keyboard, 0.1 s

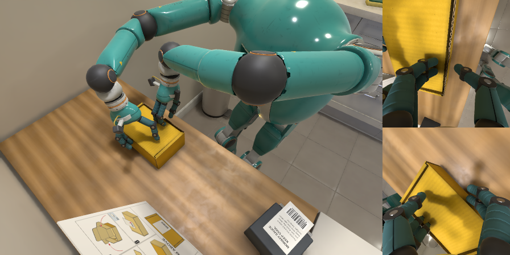R -156 567 372, 30 93 -19, -95 29 -9, 80, tips 0 -49 146, 12 48 146, -12 48 147. L -84 570 470, -14 98 -17, 60 22 77, 31, tips 0 24 146, 12 -23 147, -12 -24 147. Base. Camera 655, 1 80 60, 100 -1 0

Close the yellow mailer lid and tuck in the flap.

R> a2 r9 x1 L> d1 r10 s1 x2 index 0 1 0 middle 0 1 0
